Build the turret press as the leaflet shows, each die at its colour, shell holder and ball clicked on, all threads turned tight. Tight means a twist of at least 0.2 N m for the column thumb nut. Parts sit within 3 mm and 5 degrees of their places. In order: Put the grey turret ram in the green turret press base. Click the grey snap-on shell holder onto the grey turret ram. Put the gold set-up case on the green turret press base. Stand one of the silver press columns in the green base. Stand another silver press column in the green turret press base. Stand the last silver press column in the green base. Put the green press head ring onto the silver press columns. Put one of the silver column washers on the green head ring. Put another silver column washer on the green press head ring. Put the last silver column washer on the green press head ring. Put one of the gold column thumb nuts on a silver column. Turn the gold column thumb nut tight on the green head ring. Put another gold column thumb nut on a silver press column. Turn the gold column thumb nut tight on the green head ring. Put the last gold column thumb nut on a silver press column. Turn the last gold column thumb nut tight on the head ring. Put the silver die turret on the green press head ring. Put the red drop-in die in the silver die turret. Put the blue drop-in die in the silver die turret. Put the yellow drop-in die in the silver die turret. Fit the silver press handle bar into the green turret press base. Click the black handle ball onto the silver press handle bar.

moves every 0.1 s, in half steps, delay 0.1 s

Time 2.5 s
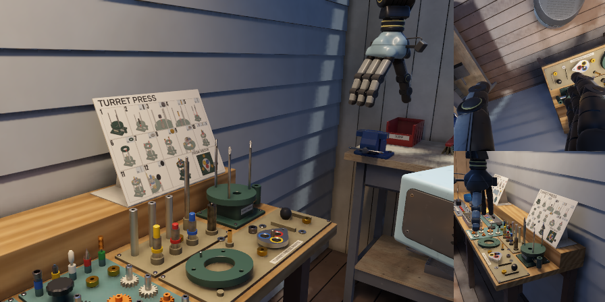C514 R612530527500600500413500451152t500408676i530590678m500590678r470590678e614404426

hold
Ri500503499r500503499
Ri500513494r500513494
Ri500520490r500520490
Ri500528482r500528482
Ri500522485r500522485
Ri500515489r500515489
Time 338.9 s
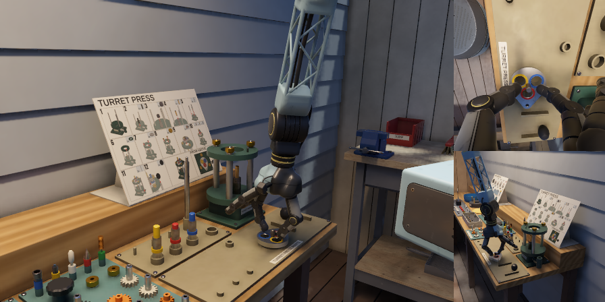C514 R533613489492599506421490561029t500472676i530624657m500524678r470624658e557438443

Rm500498500
Rt500505499i500496503m500493498r500501499
Rt500509498i500493506m500487496r500496503
Rt500510497i500491507m500486495r500492506
Rt500515495i500494504m500481492r500493505
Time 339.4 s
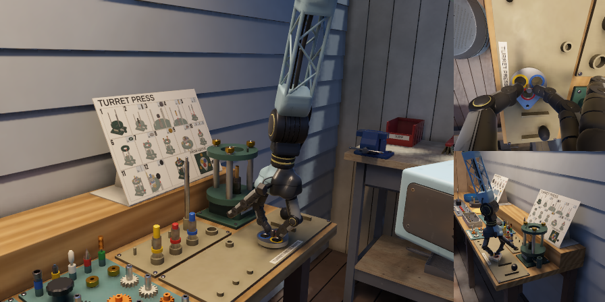C514 R533613488492599506421490561012t500478674i530617664m500514675r470617663e557438443

R500496500t500516494i500496503m500479490r500496503
R500480500i500499501r500499501
R500462500t500516494i500501500m500478490
R500438500r500501499
R502420499t500516494i500499500m500477489
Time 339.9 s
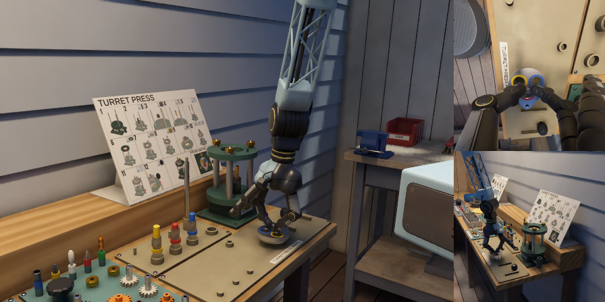C514 R533608488491599506421489561006t500482674i530609670m500511675r470609670e558435442

R500406500t500517493m500476488r500499500e506436441
R501398502r500497502
R498394501500502500500r500495503
R498394504500506500500r500494503
R491398519499516498500r500497502
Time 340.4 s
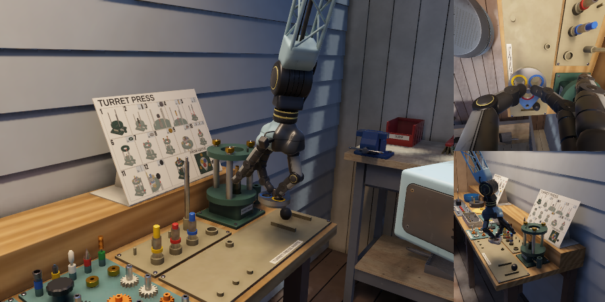C514 R533582489491599507422488562006t500482674i530602674m500511675r470605672e561418427

R479404535499530498500r500497501
R469416552499546498500r500497501
R463426564499556498500r500498501
R458438575500564497500r500496501e436526477
R455448580502570499500e429540487
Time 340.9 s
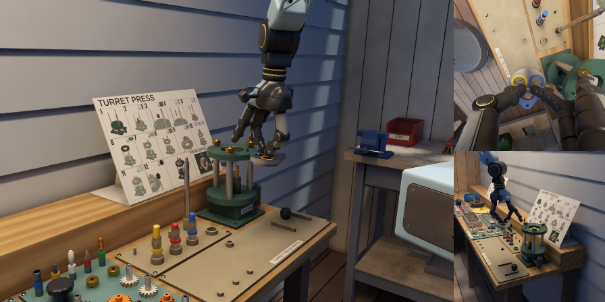C514 R526559501494599509450490586006t500482674i530602674m500511675r470600674e557412415

R451458583502574499500
R451464585500576500500i500506496r500497501
R450472588500578500500
R450480588502578499500
R453492581502572499500
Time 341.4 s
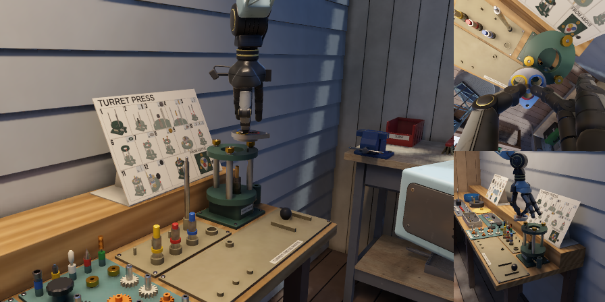C514 R514549524502600509519491598006t500482674i530602674m500511675r470595676e540427417

R459502572503564500500
R473516554503548500500
R483524535501530502500
R492520516501514502500
R498514504
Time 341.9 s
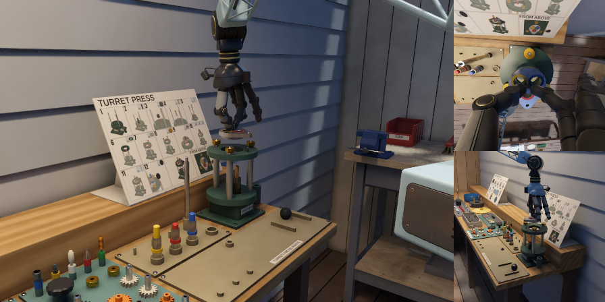C514 R505552539507600507560490580006t500482674i530603674m500511675r470595676e531447428

R502508499
R502506499
hold
R500502500
hold
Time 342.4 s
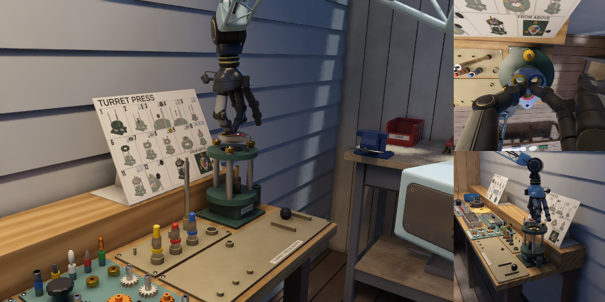C514 R505555539506599508560490579006t500482674i530603674m500511675r470595676e530449428

hold
hold
R502506503498502501500
R505518506494506502500
R505528506
R501532502e491524509
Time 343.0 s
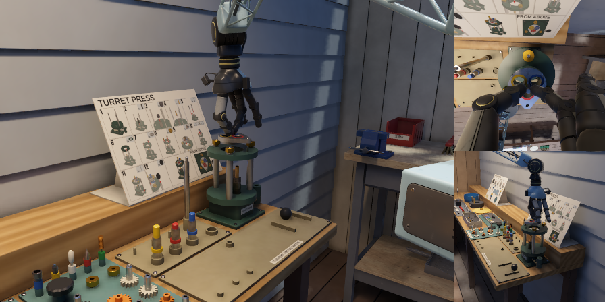C514 R506557540506600506562492578006t500482674i530603674m500511675r470595676e531451430

R498528497e490520503
R499520498
R503512500
R500512500
R497508500
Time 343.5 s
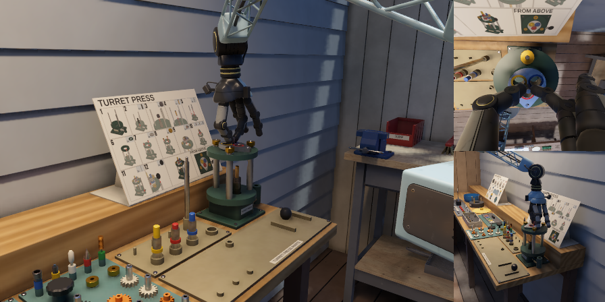C514 R506563540506600505562493578006t500482674i530603674m500511675r470595676e530455432

hold
hold
Rt500512495i500504497m500481491
Rt500504499i500502499m500493498
R500500500t500499500i500501500m500500501
Rm500501500
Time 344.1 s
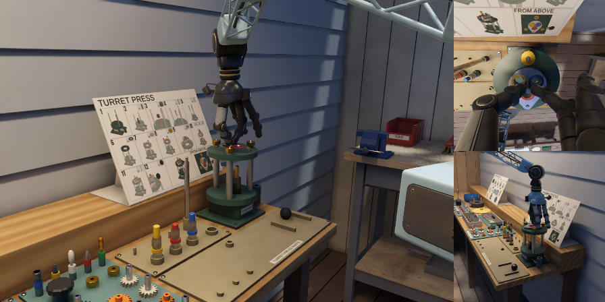C514 R506564540506600505562493578007t500482674i530602674m500512676r470595676e530455432

Rt500499499
Ri500499500m500500499
Rt500496500i500504498m500504500r500506498
R502496499t500491501i500510493m500511501r500513493
R502480499t500488502i500515490m500515502r500517491
R500464500t500491502i500512491m500511502r500516490
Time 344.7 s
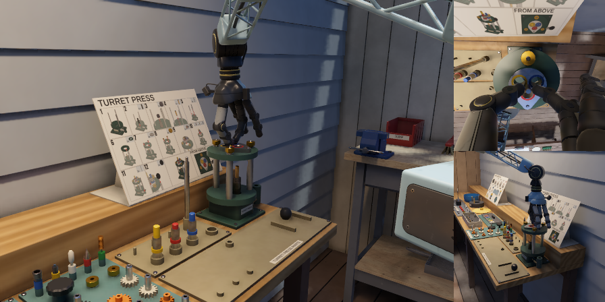C514 R506564540506600505562493578016t500478674i530606672m500517676r470600674e530455432

R499456498t500496501i500512491r500515490
R497458492499502498500i500506495r500513490
R487470475499508498500i500509492
R476484453500514500500i500505496
R465494432500520500500i500504496r500502498
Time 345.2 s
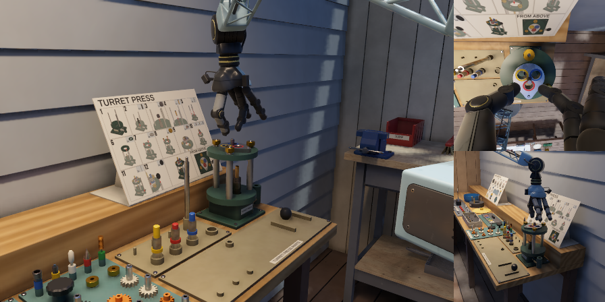C514 R505554538506600505564492576035t500470676i530621661m500528678r470622659e530450428

R456498416500526500500
R452508407500528500500r500501499e460482425
R450512405500528500500
R449520403500528500500
R452526407500528500500
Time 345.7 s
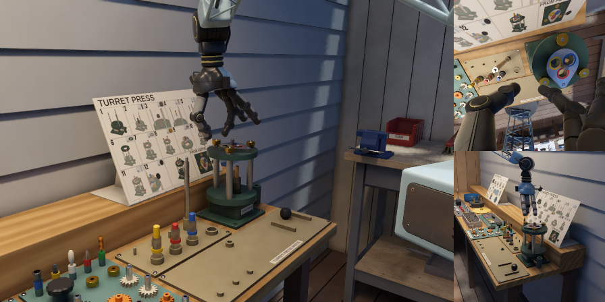C514 R493555515506600504580493559035t500470676i530624657m500528678r470624657e521444411

R452534407500528500500
R451540409500528500500
R455548411499526498500e464520437
R457556417499524498500e465528442
R460568425500522500500e467532452
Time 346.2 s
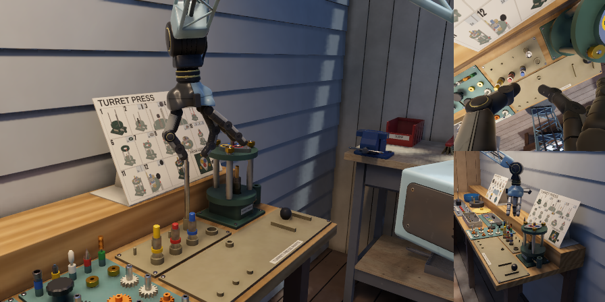C514 R480565491507600502593493536035t500470676i530625657m500528678r470624657e512445393

R466576433500520500500e470536462
R475582449500514500500e472542476
R482582466500510500500e476544488
R490570480e482538499
R496554491501502502500e488530504
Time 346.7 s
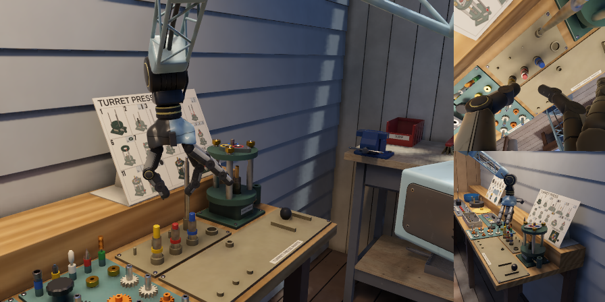C514 R471585475508600501598492521035t500470676i530625657m500528678r470624657e504455384

R499534498
R502520499
R501510502
R500506500
R500504500
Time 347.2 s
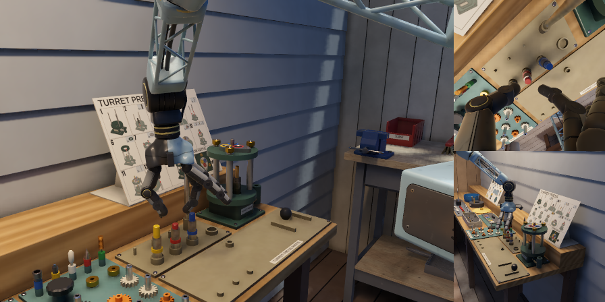C514 R471594474508600502598492520035t500470676i530625657m500528678r470624657e502460385

hold
hold
hold
R500516500498502501500
R502532499
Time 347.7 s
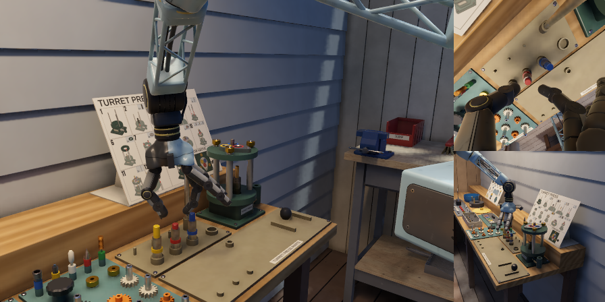C514 R471595474507600502598492520035t500470676i530625657m500528678r470624657e502461385

R502546499
R500548500
R500542500
R501532502
R503520500
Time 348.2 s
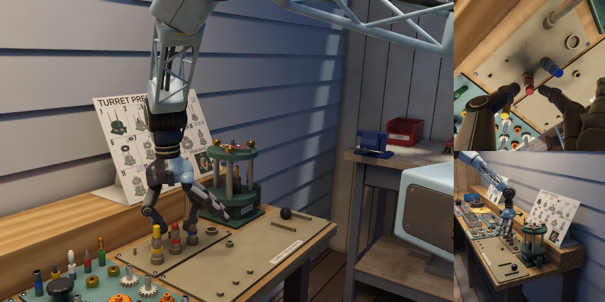C514 R471606474507600501598493519035t500470676i530625657m500528678r470624657e501467388

R502510499
hold
R500500500
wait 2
Rt500502500m500499500
Rt500505500m500496500
hold
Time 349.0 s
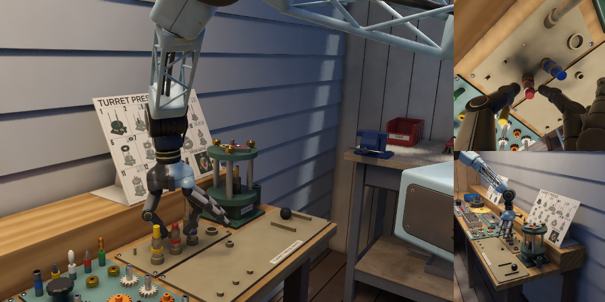C514 R471608474507600501598493519034t500470676i530625657m500527678r470624657e500469389

Rt500505500m500496500
Rt500505500m500496500
Rt500505500m500496500
Rt500505500m500496500
Rt500505500m500496500
Rt500501500m500499500
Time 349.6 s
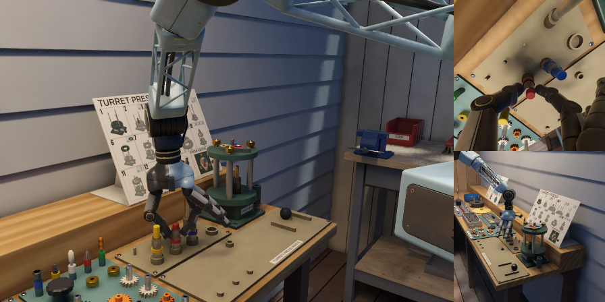C514 R471608474507600501598493519020t500478676i530625657m500521678r470624657e500469389

Rt500507497i500497503m500487495r500497502
Rt500515493i500493506m500475489r500493506
Rt500522490i500493506m500466483r500492506
R500496500i500492506m500468484r500492506
R500480500i500492506m500468484r500492506
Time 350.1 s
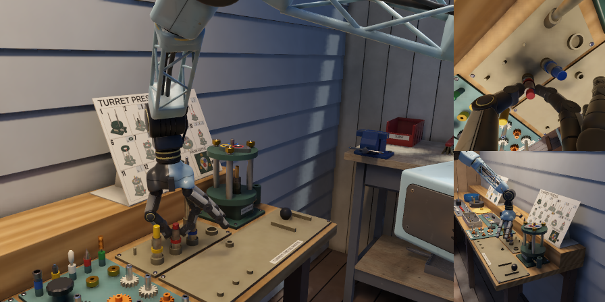C514 R471609474507600501598493519015t500480675i530619661m500519677r470619662e500469389

R500458500i500492506r500492505e503478488
R502432503i500492505r500492505e507464482
R506416508500498500500i500492505r500492505
R516406523500494500500i500492505r500492504
R523404535499490498500i500492505r500493504
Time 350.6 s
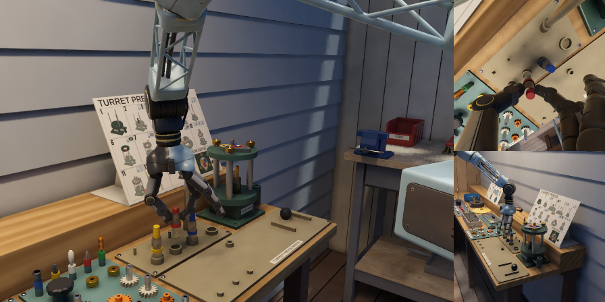C514 R471596475507600501598493519015t500480675i530608669m500518677r470607669e502461386

R531406549499486498500t500521490i500492505r500493504
R535412558500484500500
R540418565500484500500i500497501r500495503
R542422568500482500500e529470533
R543426570500480500500t500521491r500497502e529474536
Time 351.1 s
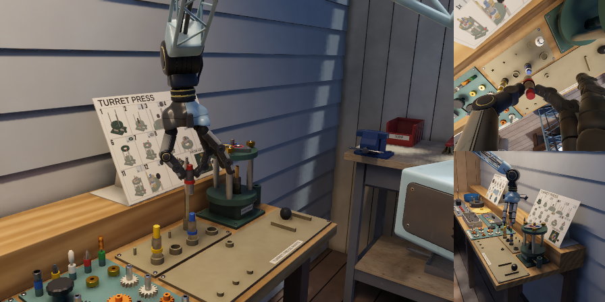C514 R480572488506600502595493532015t500480675i530598675m500519677r470598675e511447392

R546430573502480499500i500497501r500498501e532474544
R548434576500480500500e535476548
R549440578500480500500
R549442581500478500500
R550446582502478499500
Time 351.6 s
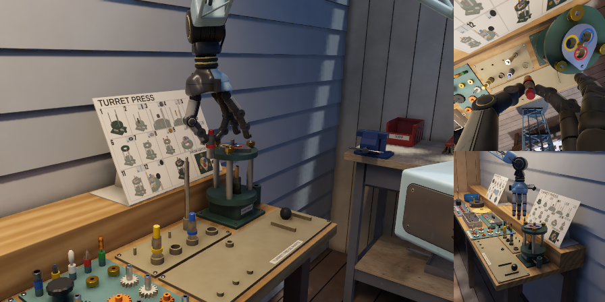C514 R492554508506600504587493549015t500480675i530595676m500519677r470595676e520440403

R554450584500476500500
R554458584500476500500
R552474581500478500500
R545492571501480502500
R530516548501488502500
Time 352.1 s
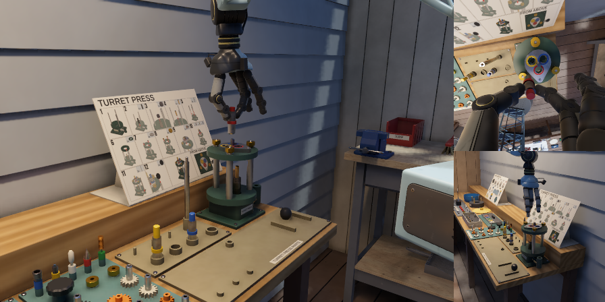C514 R506542530505600505574493567015t500480675i530595676m500519677r470595676e531439420

R514532522e499522518
R502530503502498499500
R499518498
R502510499
R503508500
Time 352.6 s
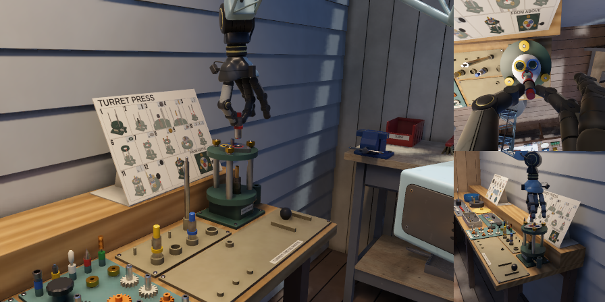C514 R510548536505600506570492571015t500480675i530595676m500519677r470595676e532444425

hold
R499502498
hold
hold
hold
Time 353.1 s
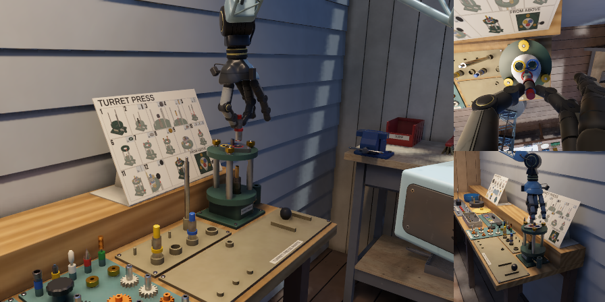C514 R510549536505600506570492571015t500480675i530595676m500519677r470595676e532444425

hold
R499506498
R498514497500502497500
R498520497
R499518498
R501514502
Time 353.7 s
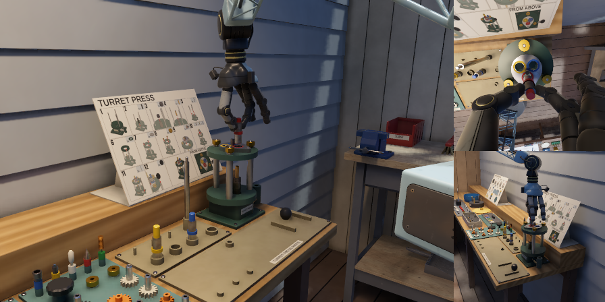C514 R509552536506600506570491571015t500480675i530595676m500519677r470595676e530446425

R501508502
hold
hold
hold
hold
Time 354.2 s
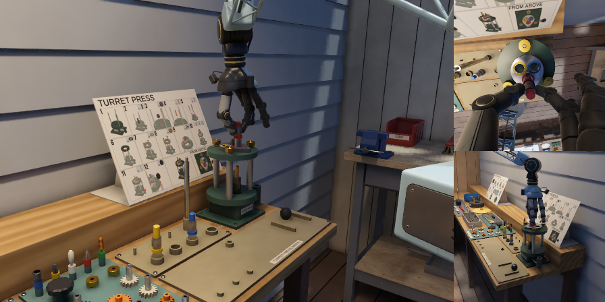C514 R509555536506600506570491571015t500480675i530595676m500519677r470595676e530447426

R502510499
R502522499
R501528502
R500526500
R500518500
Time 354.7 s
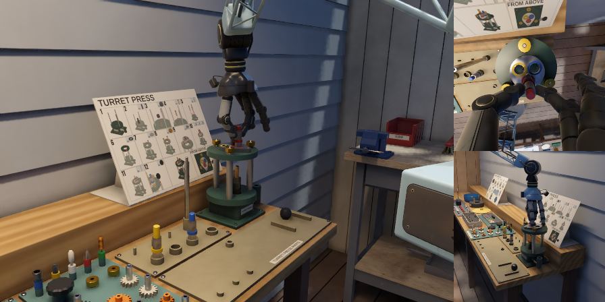C514 R510559536506600506570491571015t500480675i530595676m500519677r470595676e530449427

R499508498
R500502500
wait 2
Rt500511496m500483493
Rt500499500m500499500
Rm500501500
R500500500t500499500
hold
R500496500t500499500m500500499
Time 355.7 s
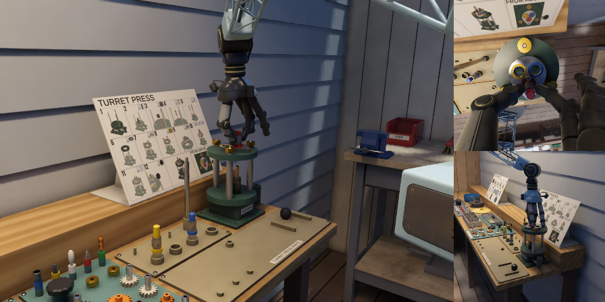C514 R510561536506600506570491571019t500479675i530595676m500521678r470595676e529450427

R500482500t500495500i500502499m500504500r500502499
R500462500t500491500i500515492m500507500r500515492
R500438497i500520489r500517491
R497430490t500495500i500520488r500517490e505468479
R478448459i500516489m500501500r500516489e492466459
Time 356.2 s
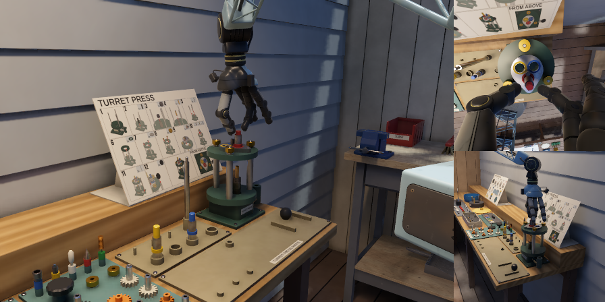C514 R509552536506600506570491571033t500471675i530610668m500527678r470608669e530446426

R457476427i500511491r500513490e480466438
R444498410r500509492e474472430
R446512408r500504496e474478430
R450526411i500502498r500504496e473486436
R451534412r500503497e474492440
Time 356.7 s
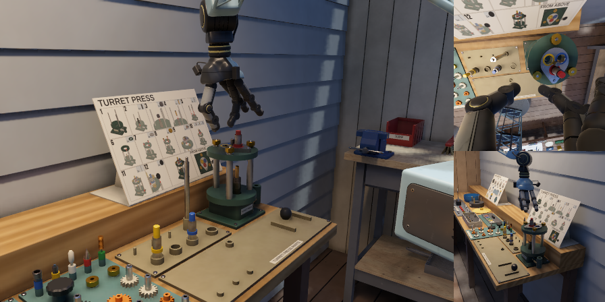C514 R498549516506600507570491571034t500470675i530623658m500528678r470620661e526438410

R450542415e474500444
R452550421500500500500e473506450
R457562427r500503497e471514457
R462572434r500503497e471522467
R470584445r500503497e471532477
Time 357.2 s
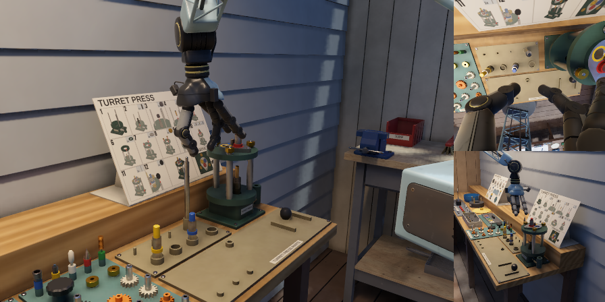C514 R485562494506600507570491570034t500470675i530624657m500528678r470618663e518438396

R477590458r500503497
R486592473
R489584485r500505496
R498568494r500506495
R500550497
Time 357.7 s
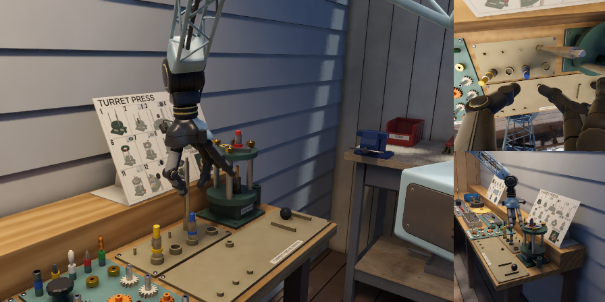C514 R480586486507600506570491570034t500470675i530624657m500528678r470617664e511449394

R501530502r500505496
R501518502r500505496
R500512500r500505496
R502508499r500503497
hold
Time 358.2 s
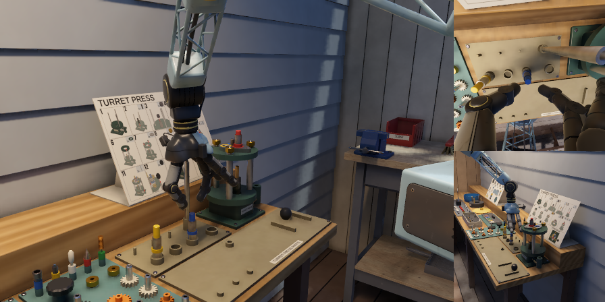C514 R480592486506600506570491570034t500470675i530624657m500528678r470623659e509453397

R500502500
hold
R500500500
hold
hold
R501520502t500503500m500497500
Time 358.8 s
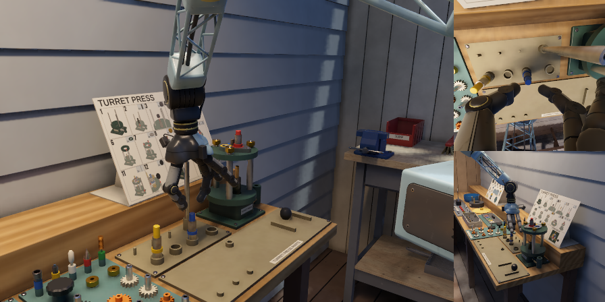C514 R480593486506600506570491570034t500470675i530624657m500528678r470624657e509453397

R501538502i500499501m500495499r500499501
R501544502t500500501i500501500m500500501r500501500
R502536499t500501500m500498500e491524504
R500524497t500507498i500496504m500490497r500496503e493516500
R502514499t500501500i500499501m500499500r500499500e496510501
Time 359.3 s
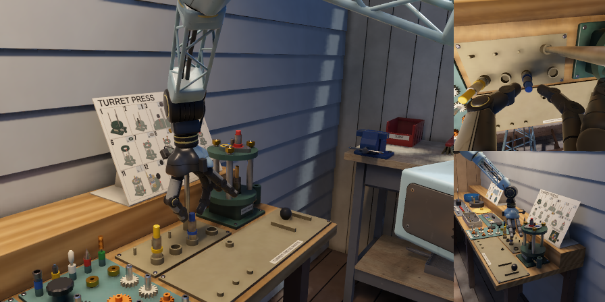C514 R480602486506600506570491570030t500472676i530625657m500525678r470625657e508459399

R501506502i500501499m500502501r500502498
Rr500503497
hold
Ri500502498r500505496
Rt500501500i500502498m500498500r500506495
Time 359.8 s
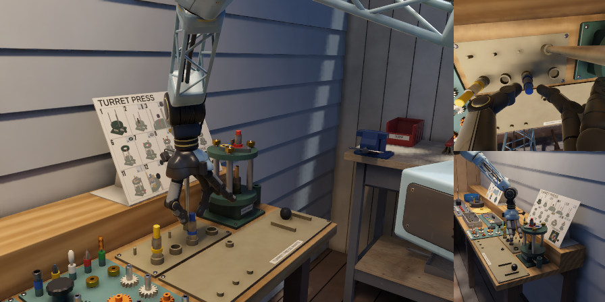C514 R480603486506600506570491570028t500473676i530623659m500525678r470618662e507460399

Rt500505500m500495500
hold
Rm500495500
Rt500505500m500495500
Rm500495500
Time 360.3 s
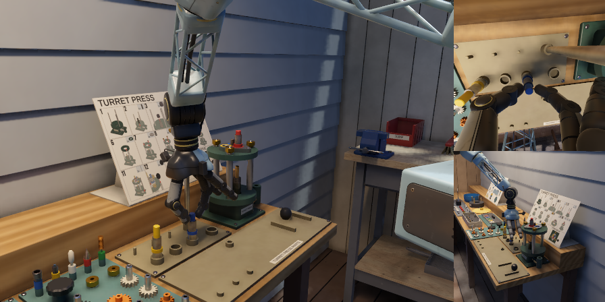C514 R480603486506600506570491570019t500477676i530622659m500520678r470625657e507460399

Rt500504500m500495500
Rt500502500m500495500
Rt500504498i500502498m500493497r500499500
Rt500512495i500499501m500481491r500496503
Rt500520491i500495504m500470484r500493506
Rt500522490i500492506m500468483r500492506
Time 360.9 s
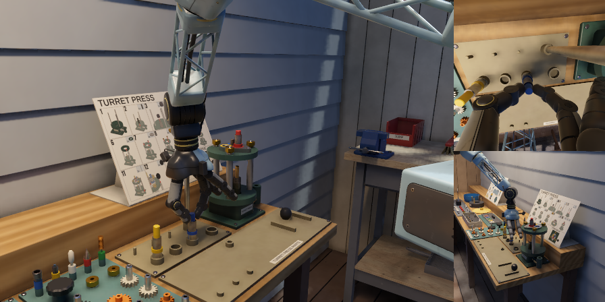C514 R480603486506600506570491570011t500480676i530622660m500515678r470623658e507460399

R500496500t500522490i500491507m500468483r500492506
R500478500i500492506r500492506
R500458500i500492505r500492505
R502434499i500493504r500492505
R503414500i500494503r500492505
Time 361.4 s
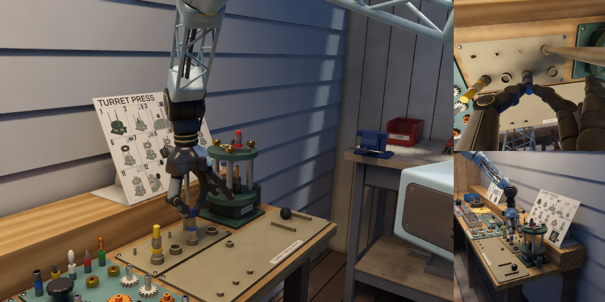C514 R480599486506600506570491570009t500482675i530610669m500514677r470612667e508457398

R502398506i500493504r500492505
R505392514i500492504r500492505
R514396529i500493504r500492504e525454494
R519400543e525464507
R524408557i500496502e527470520
